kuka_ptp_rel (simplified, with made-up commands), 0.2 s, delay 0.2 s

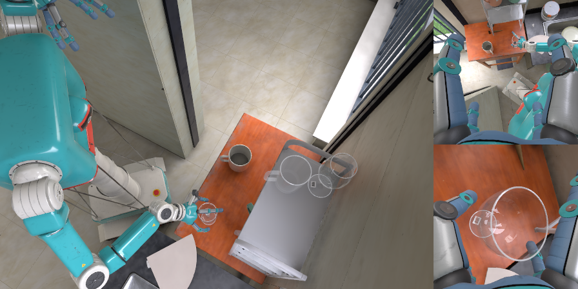R joints -2 40 -30 106 -7 -53 152, 429 -367 880, 71 -15 -69, -22 -98 -1, 97, tips 0 -55 123, 96 0 109, 0 55 123, -96 0 109. L joints 155 51 -84 89 -41 75 -18, 273 -25 1596, 37 -46 -81, -25 -89 39, 126, tips 0 73 123, 73 0 123, 0 -73 123, -73 0 123. Torso joints 621. Camera 421 -579 2153, 9 35 -93, 96 -27 -1

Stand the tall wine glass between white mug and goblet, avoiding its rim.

R: PTP_REL {A1 -2.46, A2 1.29, A3 1.09, A4 7.82, A5 0.07, A6 -5.14, A7 -0.89}
R: GRIP(97.3)
L: PTP_REL {A1 -0.07, A2 0.03, A3 -0.02, A4 0.07, A5 -0.03, A6 -0.07, A7 -0.02}
